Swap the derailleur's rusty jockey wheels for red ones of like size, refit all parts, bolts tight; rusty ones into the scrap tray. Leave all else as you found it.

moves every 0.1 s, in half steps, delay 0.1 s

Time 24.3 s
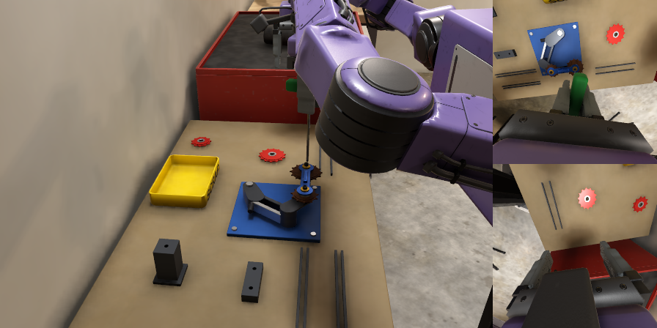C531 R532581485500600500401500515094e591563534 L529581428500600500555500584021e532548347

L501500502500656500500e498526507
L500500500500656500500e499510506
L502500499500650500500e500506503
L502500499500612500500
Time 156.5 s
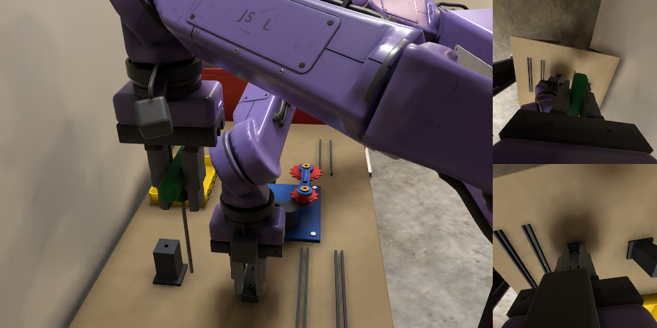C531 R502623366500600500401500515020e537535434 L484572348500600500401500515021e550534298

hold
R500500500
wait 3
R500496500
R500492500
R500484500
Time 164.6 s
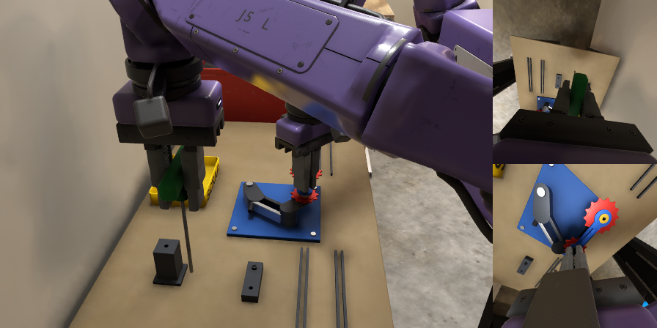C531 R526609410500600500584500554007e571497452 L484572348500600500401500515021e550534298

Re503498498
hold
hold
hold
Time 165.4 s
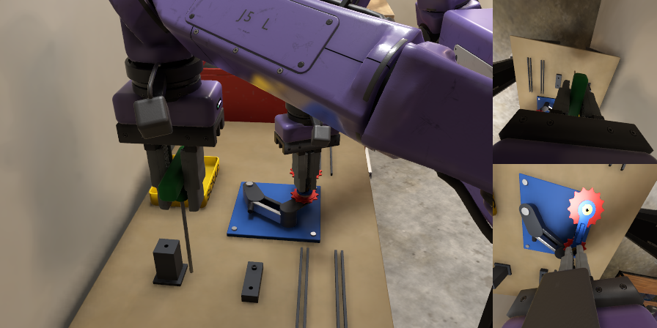C531 R526609409500600500596500527016e573496449 L484572348500600500401500515021e550534298

hold
R501502502
hold
hold
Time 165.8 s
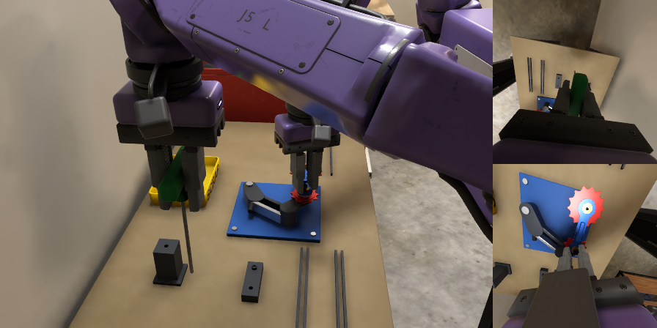C531 R526609409500600500596500527016e573496449 L484572348500600500401500515021e550534298

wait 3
R500492500
R499482498500496500500
R495466494500478500500
R489458486500454500500
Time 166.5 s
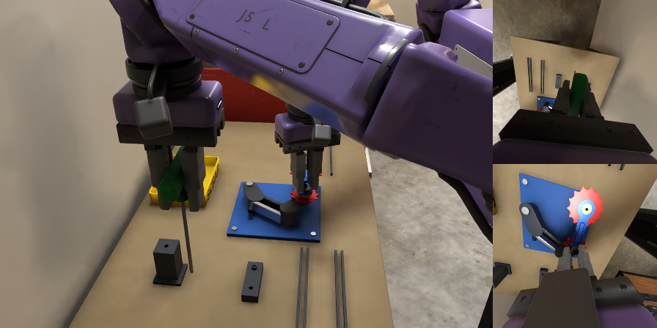C531 R526608409500600500596500528016e573496449 L484572348500600500401500515021e550534298

R480468470500420500500
R469486455500390500504e438524531
R462508446500370500500e416540525
R459520441498360501500e404552521
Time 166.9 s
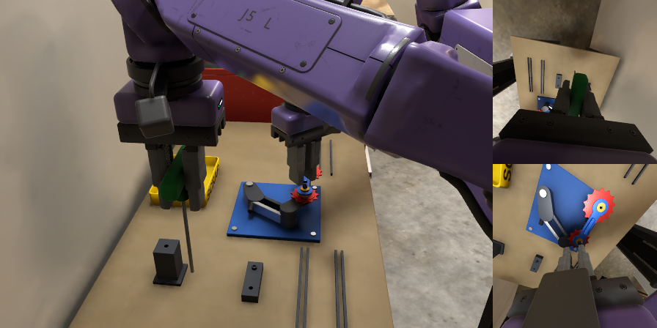C531 R524603406500600500582500557016e570497453 L485572348500600500401500515021e550534298

R458528439498356501500e402560513
R458530439498356501500e406566507
R459532441498356501500e410572502
R459532441498356501500e414578499
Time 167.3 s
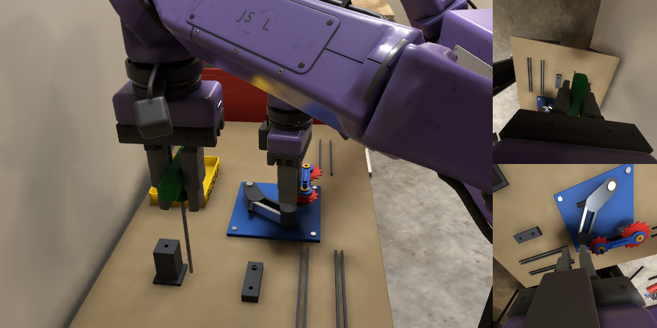C531 R518607397500600500521500598020e555505455 L484572348500600500401500515021e550534298

R458532439498356501500e422584496
R458532439498356501500e428588491
R459532441498356501500e434590484
R459530441498358501500e440592480
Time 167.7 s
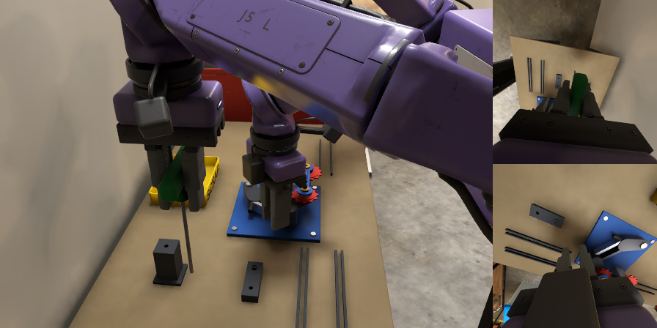C531 R511612388500600500448500585020e543517455 L484572348500600500401500515021e550534298

R460530443498372501500e451586474
R463528447498392501500e462578466
R474522462500428500500e478554474
Re488532484
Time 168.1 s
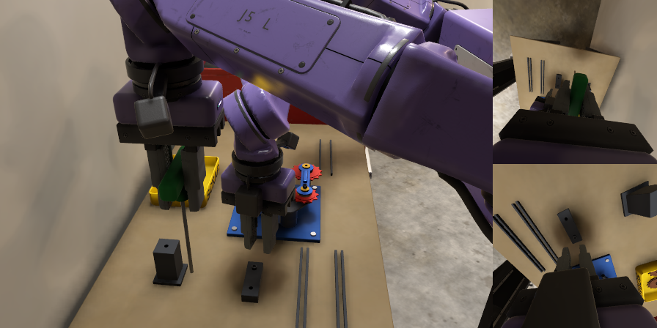C531 R505616379501600500405501532020e535531451 L484572348500600500401500515021e550534298

hold
R498500497500494503500
R500500500
hold
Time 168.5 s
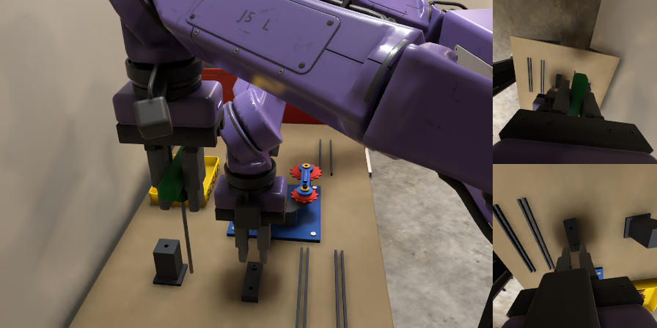C531 R503618376501600500401501515020e533535449 L484572348500600500401500515021e550534298

hold
R500510500
R500518500
R500528500
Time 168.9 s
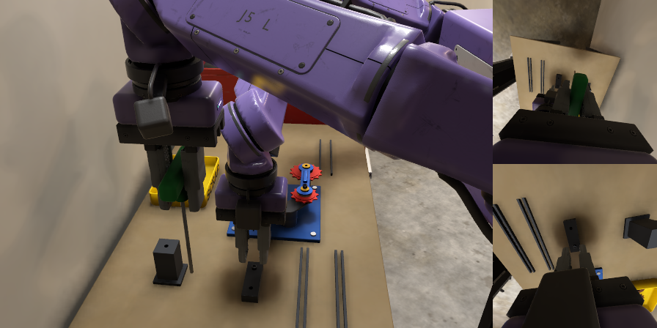C531 R503618376500600500401500515020e533535449 L484572348500600500401500515021e550534298

R500530500
R500526500
hold
R502508499
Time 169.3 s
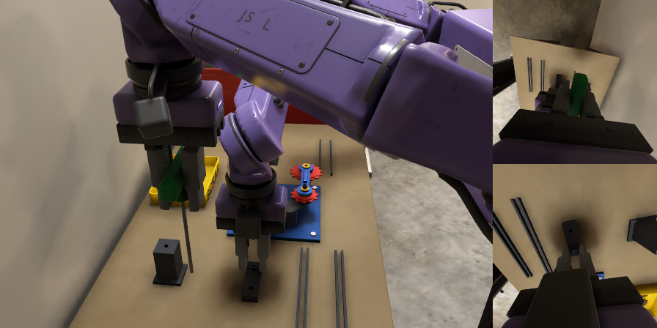C531 R503622376500600500401500515020e533537448 L484572348500600500401500515021e550534298

R501504502
R501502502
R501500502500500500480
R500500500
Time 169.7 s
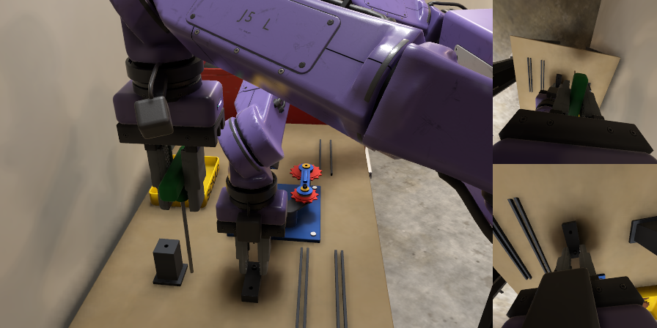C531 R503624376500600500401500515020e532537448 L484572348500600500401500515021e550534298

hold
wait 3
R500496500
R500492500
R500484500
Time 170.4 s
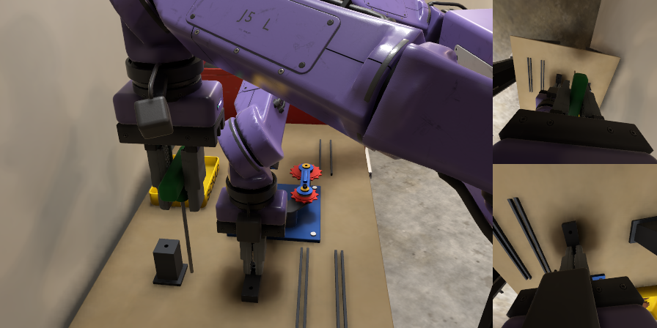C531 R503624376500600500401500515007e532537448 L484572348500600500401500515021e550534298

R501476502500496500500
R505458506500478500500
R510444517500450500500e500486537
R521436542500412500500e497488570
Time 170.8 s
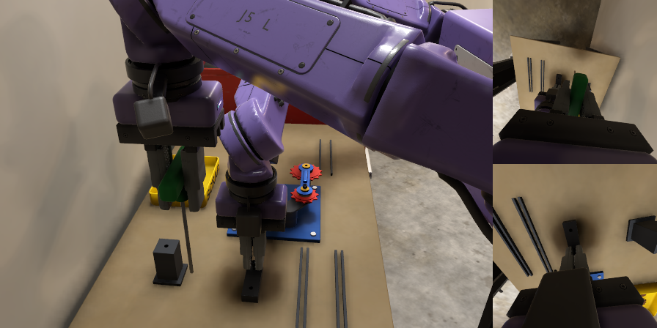C531 R503620376500600500401500512007e533535449 L484572348500600500401500515021e550534298

R531438569500380500500e494496599
R542446591500358500500e497504620
R548452601500346500500e501514629
R551458606502342499500e506524630
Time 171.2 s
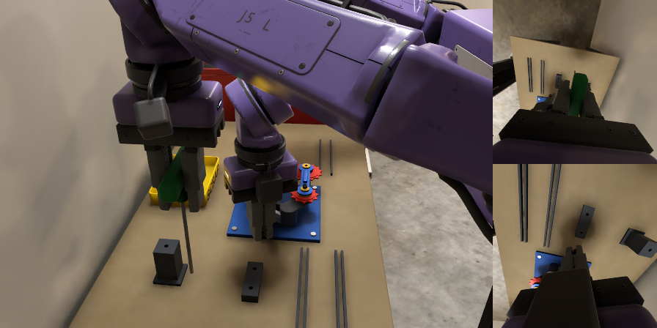C531 R507611384500600500408499461007e532534461 L484572348500600500401500515021e550534298

R554460607502340499500e512532628
R553462608502340499500e519538623
R554462609502340499500e527542620
R554462609500340500500e535544618
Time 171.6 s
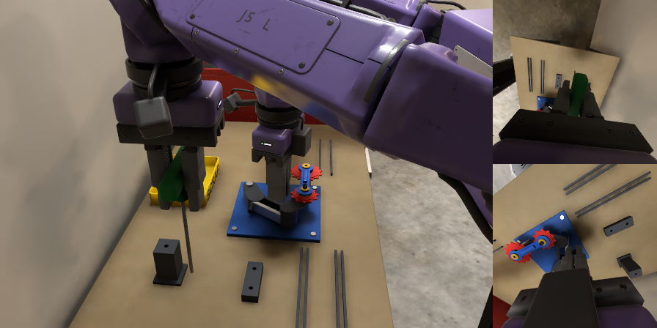C531 R515605400500600500467500406007e534538481 L484572348500600500401500515021e550534298

R554464609500340500500e542546611
R554466609500340500500e551546609
R553472605503342500500e553548598
R544496587503358500500e544554577
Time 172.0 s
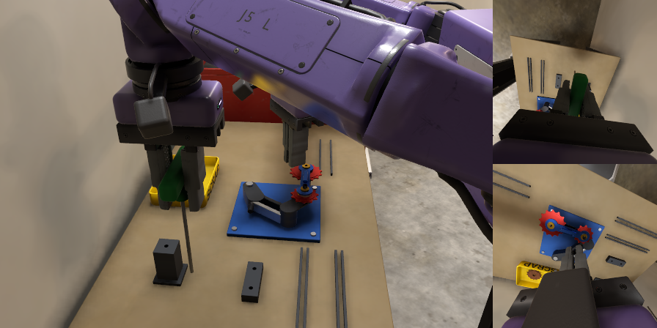C531 R523599416500600499548499412007e539545499 L484572348500600500401500515021e550534298

R532520563503382500500e533558558
R519528539502420499500
hold
hold
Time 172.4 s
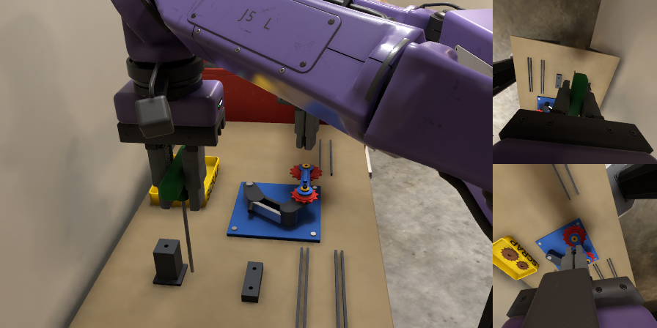C531 R529599427499600500592500461007e545553510 L484572348500600500401500515021e550534298

hold
hold
hold
R502514499
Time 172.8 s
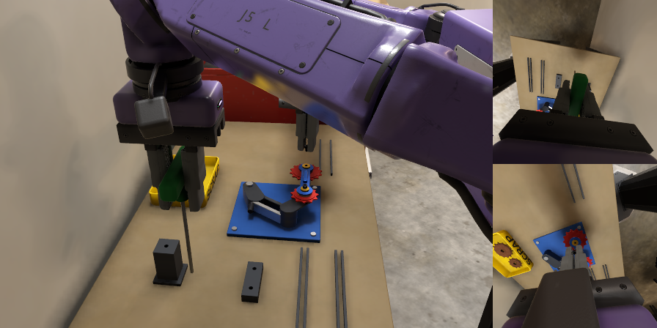C531 R529601428500600500595500469007e546554510 L484572348500600500401500515021e550534298

R503528500
R503540500
R503542500
R502534499
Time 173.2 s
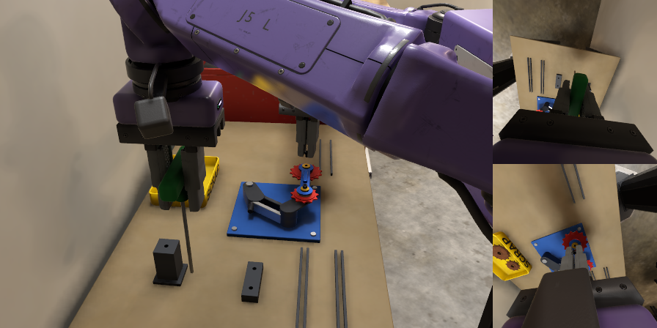C531 R529604428500600500595500469007e546556511 L484572348500600500401500515021e550534298

R500522500
R500514500
R500508500
R500506500
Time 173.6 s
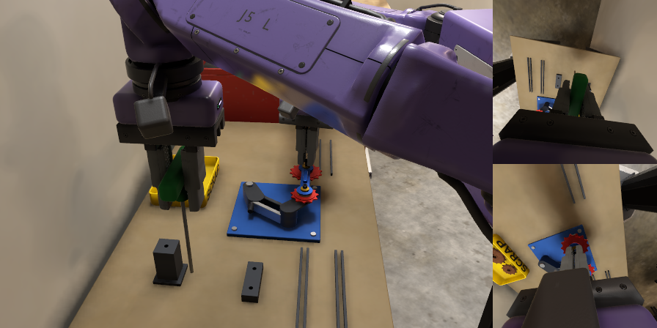C531 R529608428500600500595500469007e546558511 L484572348500600500401500515021e550534298

hold
hold
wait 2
R500502500
hold
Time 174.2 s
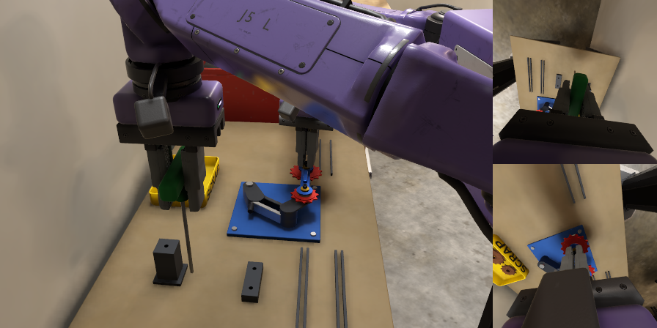C531 R529609428500600500595500469007e546559511 L484572348500600500401500515021e550534298

R500504500500506500500
R500502500500546500500
R500502500500592500500e503478500
R500502500500630500500
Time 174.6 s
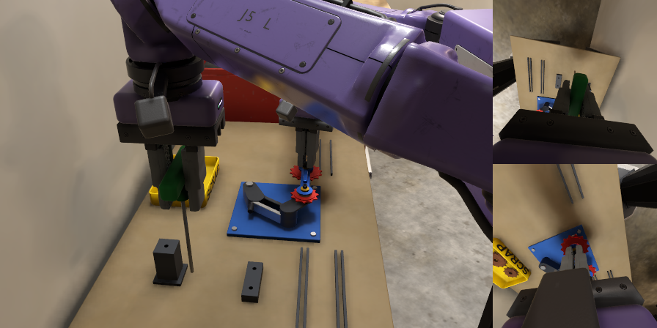C531 R529609428500600500591500459007e546558511 L484572348500600500401500515021e550534298

R500502500500648500500e504468499
R500502500500656500500
R500502500502658499500
R500502500502660499500e505458496
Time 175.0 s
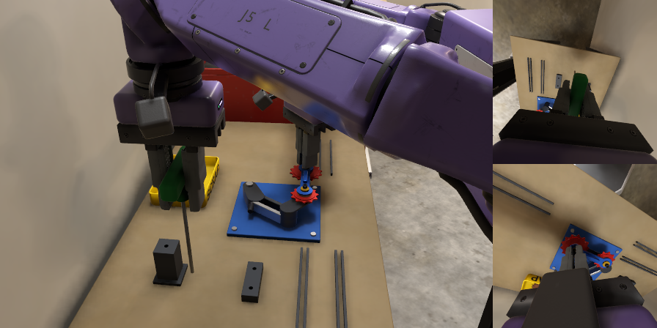C531 R529609428500600500538500408007e546553511 L484572348500600500401500515021e550534298

R500502500502660499500
R500502500500660500500e508462497
R500502500500660500500
R498502501500660500500
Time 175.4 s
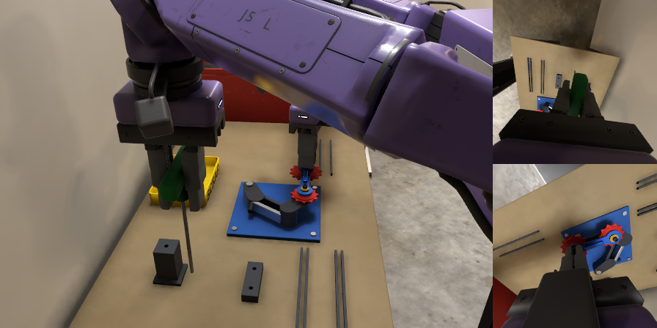C531 R529609428500600500457500410007e547547510 L484572348500600500401500515021e550534298

R498502501500660500500e510458493
R500502500502660499500
R501502502502660499500e509458488
R501502502502660499500
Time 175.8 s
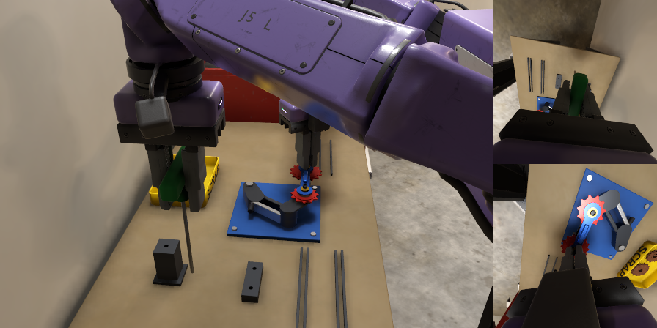C531 R529609428500600500404500471007e549540509 L484572348500600500401500515021e550534298

R501502502500660500500e512454486
R501502502500660500500
R501502502500660500500e516450481
R501502502499660498500
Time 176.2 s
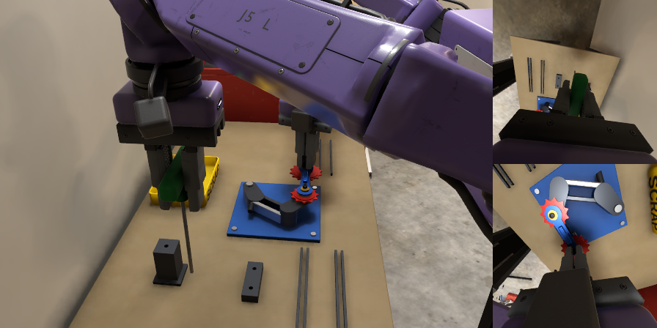C531 R529609428499600500415500552007e551533507 L484572348500600500401500515021e550534298

R503502500499660498500e518448474
R503502500499660498500
R503502500500658497500e521442467
R503502500500658497500e524440462
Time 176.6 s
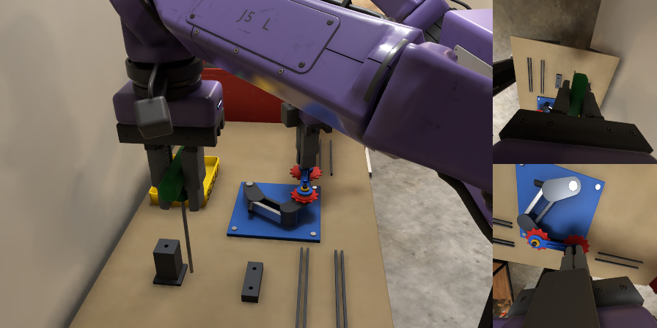C531 R529609428499600500482500598007e554524503 L484572348500600500401500515021e550534298

R503502500500660497500e525440457
R503502500502660499500e529438451
R503502500500660500500
R503502498500660500500e535436439
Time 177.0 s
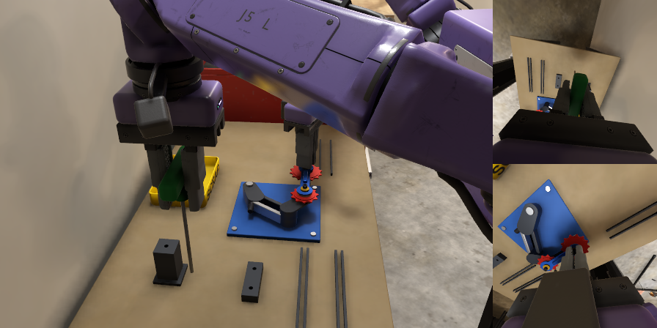C531 R529609428500600500561500579007e557515497 L484572348500600500401500515021e550534298

R503500498500652500500
R502498499500614500500
hold
R502496499
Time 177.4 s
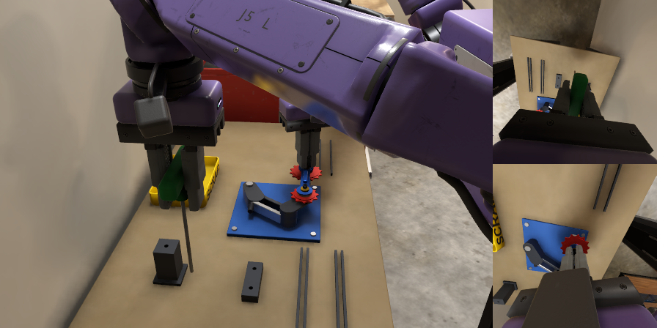C531 R529609429500600500598500518007e563506488 L484572348500600500401500515021e550534298

R502496499500510500500
hold
hold
hold
R502498499500500500510
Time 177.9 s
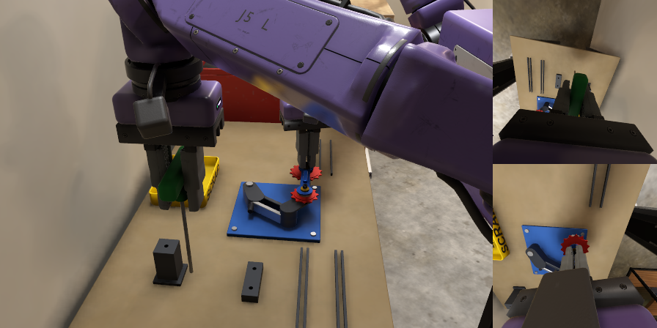C531 R529609429500600500599500510007e564504486 L484572348500600500401500515021e550534298

hold
R502500499
hold
hold
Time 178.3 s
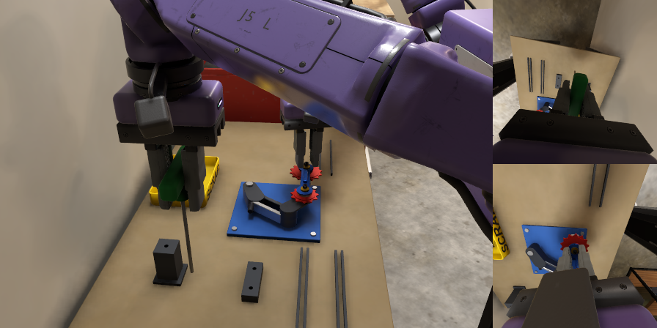C531 R529609428500600500599500510017e564504486 L484572348500600500401500515021e550534298

hold
hold
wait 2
R500492500e502504509
R501482502500498500500
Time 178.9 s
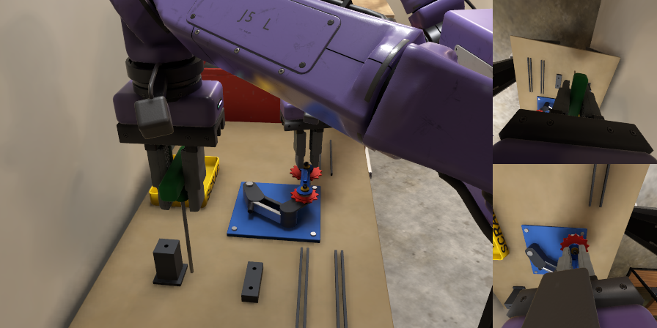C531 R529609428500600500599500510017e564504486 L484572348500600500401500515021e550534298

R501462512500490500500
R503444530500480500500 L504500505500496500500
R504438569500466500500e556522593 L519502526500476500500
R506440605500454500500e573544625 L535504551500448500500
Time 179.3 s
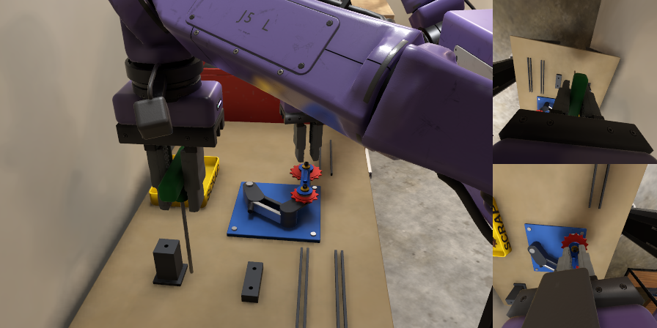C531 R529605430500600500599500514017e567504490 L484572348500600500401500515021e550534298

R509446633500444500500e580578652 L553504578500408500500
R512450648500438500500e582620664 L564506597500374500500
R512452650502436499500e574666664 L570508605500350500500
R512452650502436499500e562708648 L573510605500338500500
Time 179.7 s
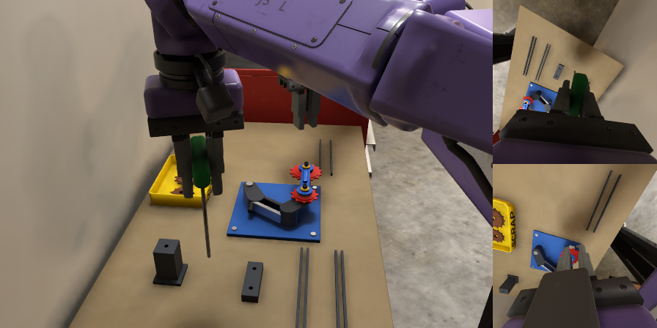C531 R530596447499600499592501538017e578514511 L490573357500600500403500477021e551529300

R510452652502436499500e553728615 L575510604502334499500
R508454651503438500500e546720578 L575510604502332499500
R506460640503444500500 L575510604502332499500
R505466621504454502500 L573510605500332500500e546418595
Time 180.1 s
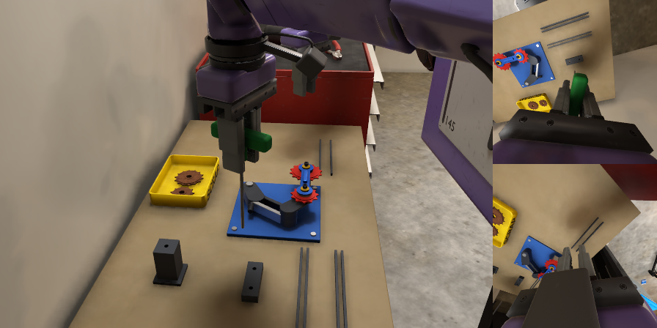C531 R532588469500600498575501566017e588546531 L502575374500600500453500412021e555517309

R503476585504468502500 L573510605500332500500e553420605
L573510605501332502500e560428615
L572510604501332502500e569434620
L572510604501336502500e576446626
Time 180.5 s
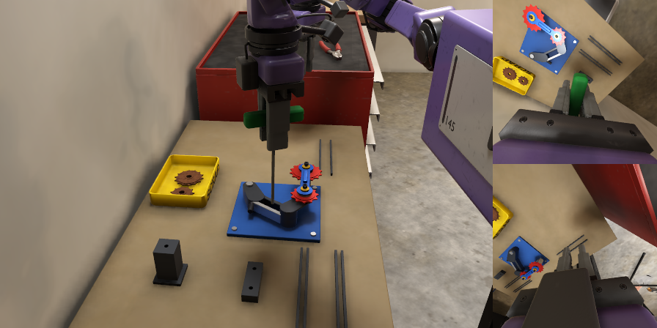C531 R532584484499600499560501580017e591564534 L513576390500600500538499407021e562504325

L568510599501352502500e574458620
L561508589500376500500e566472606
R498500501 L544506562500416500500
hold
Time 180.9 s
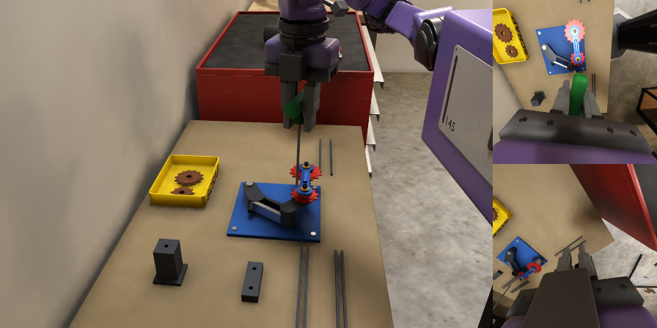C531 R533583485500600500559500581017e591564534 L523578405500600499593500463021e573497343

L510502513502480499500
hold
hold
hold
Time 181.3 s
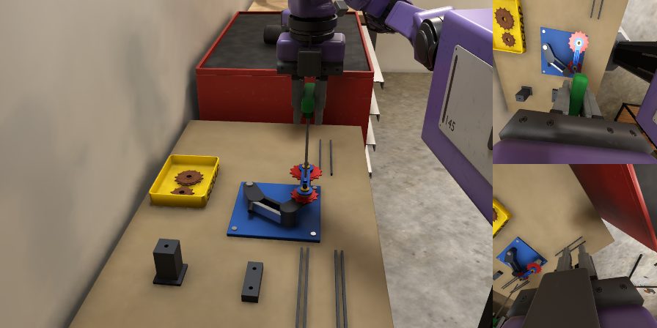C531 R532584485500600500559500581017e591564534 L526578410500600500598500483021e577496348

L501510502
L501518502
L501524502
L500520500
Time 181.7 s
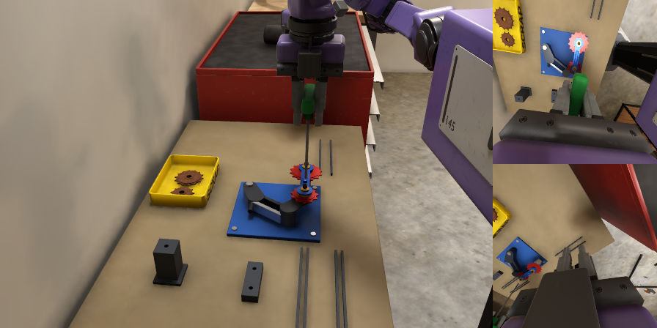C531 R532584485500600500559500581017e591564534 L526579410500600500599500483021e576496349

L500514500
L500510500
L500510500501500502500
L500508500
